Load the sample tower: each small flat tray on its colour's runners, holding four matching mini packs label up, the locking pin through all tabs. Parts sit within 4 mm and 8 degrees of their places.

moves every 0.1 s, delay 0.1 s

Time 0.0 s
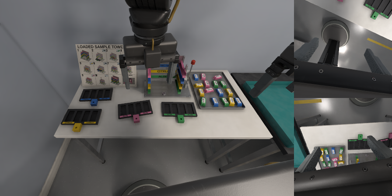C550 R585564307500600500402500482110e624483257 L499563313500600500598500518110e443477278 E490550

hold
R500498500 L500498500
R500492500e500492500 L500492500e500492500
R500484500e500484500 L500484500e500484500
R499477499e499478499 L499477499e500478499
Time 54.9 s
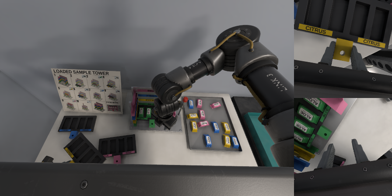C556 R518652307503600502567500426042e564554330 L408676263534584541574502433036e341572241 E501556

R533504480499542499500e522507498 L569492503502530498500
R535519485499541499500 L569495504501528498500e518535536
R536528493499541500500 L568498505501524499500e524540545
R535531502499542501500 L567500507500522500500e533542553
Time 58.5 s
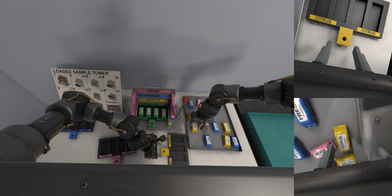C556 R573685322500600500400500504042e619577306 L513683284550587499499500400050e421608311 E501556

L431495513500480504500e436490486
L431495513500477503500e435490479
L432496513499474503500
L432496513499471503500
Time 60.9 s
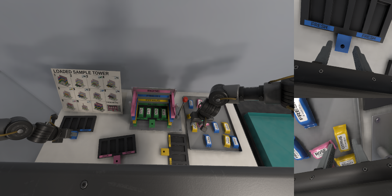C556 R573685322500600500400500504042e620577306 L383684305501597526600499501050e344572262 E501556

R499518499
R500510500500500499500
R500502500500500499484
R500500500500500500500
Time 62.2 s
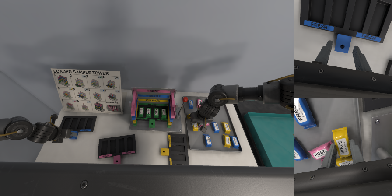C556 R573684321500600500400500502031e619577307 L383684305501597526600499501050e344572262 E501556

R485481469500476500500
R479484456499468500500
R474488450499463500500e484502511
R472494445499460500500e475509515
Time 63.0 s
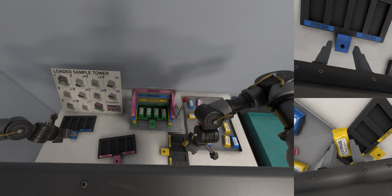C556 R555678285500600500440500420031e607582313 L383684305501597526600499501050e344572262 E501556

R472516450500461500500e435541505
R476515458500467500500e439534500
R481511469500475500500
R488507481500485500500
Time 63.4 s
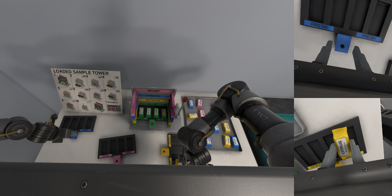C556 R544684266500600500487500401031e583598315 L383684305501597526600499501050e344572262 E501556

hold
hold
R501500501500500500500
hold
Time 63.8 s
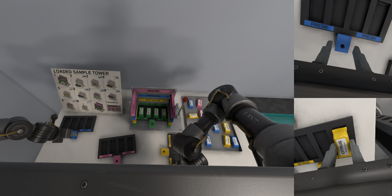C556 R542685263500600500496500400031e575602314 L383684305501597526600499501050e344572262 E501556

R500500500
R500505500
R501510501500499500500
R501512501
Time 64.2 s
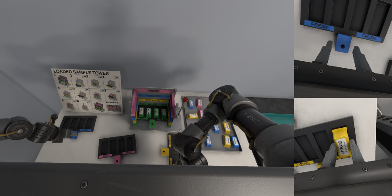C556 R543687263500600500496500400031e576602313 L384685305501597526600499501050e345572262 E501556

R501510501
R500506500
R500502500500500500515
R500501500500500500509
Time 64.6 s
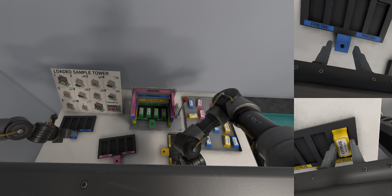C556 R542690263500600500497500400031e579604311 L383684305501597526600499501050e344572262 E501556

hold
hold
hold
hold
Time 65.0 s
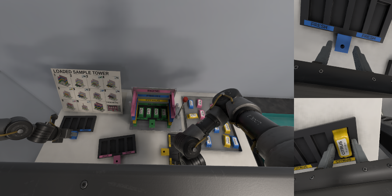C556 R542690263500600500497500400040e579605311 L383684305501597526600499501050e344572262 E501556

R500499500
R500493500
R500487500
R500487500
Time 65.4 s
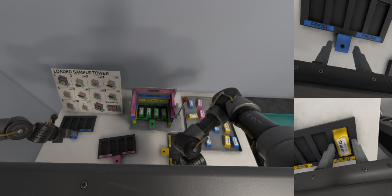C556 R542688263500600500497500400040e579604312 L383684305501597526600499501050e344572262 E501556

R501489501
R507489504500503500500
R516486510500508500500
R531484519500515500500
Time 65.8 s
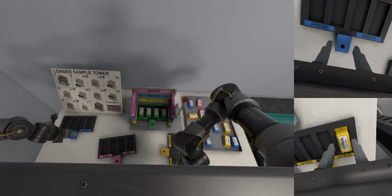C556 R544683264500600500494500400040e577601314 L384685305501597526600499501050e345572262 E501556

R544484527500521500500
R552484532500525500500
R554485533500526500500e597462461
R554486534500526500500e587464451
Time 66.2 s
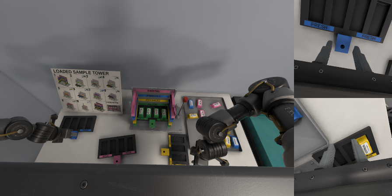C556 R562676276501600500464500407040e605588311 L383684305501597526600499501050e344572262 E501556

R554487533500527500500e570463450
R554489534500528500500
R554492535500528500500
R554499535500528500500
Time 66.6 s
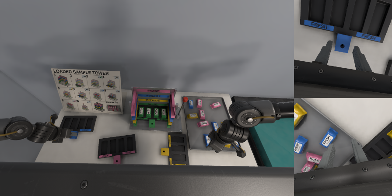C556 R584671290500600499431499428040e636573292 L383684305501596526600499501050e344572262 E501556

R554506536500529500500
R553513537500530500500
R551517538501530499500
R547521537501529499500e499503501
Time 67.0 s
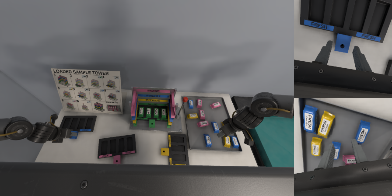C556 R606675306499600499407499463040e645567279 L383684305501596526600499501050e344572262 E501556

R543523535501527499500
R534520529501521500500
R523514519501514500500
R512508509501508499500
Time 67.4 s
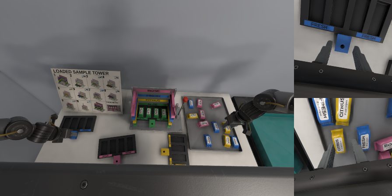C556 R622683318499600499400499496040e644569280 L383684305501597526600499501050e344571262 E501556

hold
hold
hold
hold
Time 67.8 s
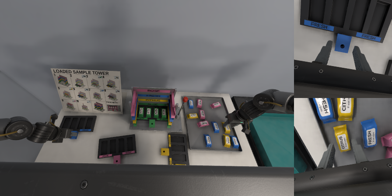C556 R624684320500600500400500501040e644571281 L383684305501597526600499501050e344572262 E501556

R499506500
R499512500499501501500
R498514500
R499512500500500500500
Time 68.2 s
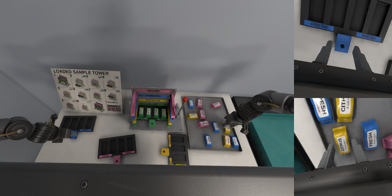C556 R624687320500600499400500502040e643572282 L383684305501597526600499501050e344572262 E501556

R500507500
R500502500500500500486
hold
R500500499
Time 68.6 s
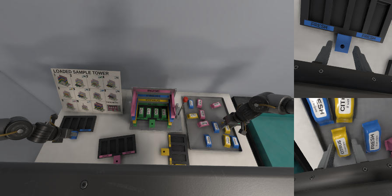C556 R624690320500600499400500501038e641574283 L383684305501597526600499501050e344572262 E501556

hold
R500499500
R500490500500500500494
R500481500
R498476498501498500500
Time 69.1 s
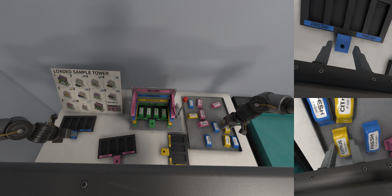C556 R624689320500600499400500501031e642574282 L383684305501597526600499501050e344571262 E501556

R493477494500494500500
R481479486500485500500e506485495
R469481478500477500500
R457485471500471500500
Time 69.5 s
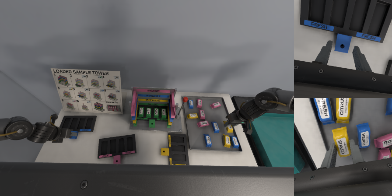C556 R620679318500600500400500491031e645568280 L383684305501597526600499501050e344572262 E501556

R450489468499468500500
R445494468499468500500
R445498469499469500500
R444501470499469500500e477515531
